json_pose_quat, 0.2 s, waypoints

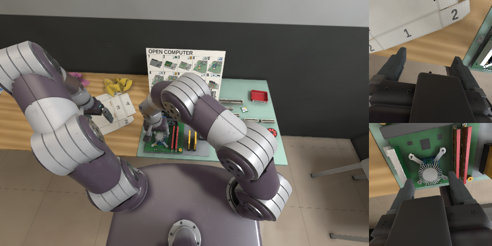R 333 148 95, -1 -1 -100, 0 -100 1, 70. L 369 426 152, 1 0 -100, 0 -100 0, 94. Base. Camera 7 7 808, 48 2 -88, 5 -100 0
{"right": {"position": [0.333, 0.148, 0.095], "rotation": [0.007, 1.000, -0.001, -0.003], "gripper": 0.070}, "left": {"position": [0.369, 0.426, 0.152], "rotation": [0.001, -1.000, 0.000, -0.003], "gripper": 0.094}, "base": [0.000, 0.000, 0.000]}

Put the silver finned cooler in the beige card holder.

{"right": {"position": [0.333, 0.148, 0.094], "rotation": [0.004, 1.000, 0.005, 0.000]}, "left": {"position": [0.369, 0.425, 0.152], "rotation": [0.000, -1.000, 0.000, 0.001]}}
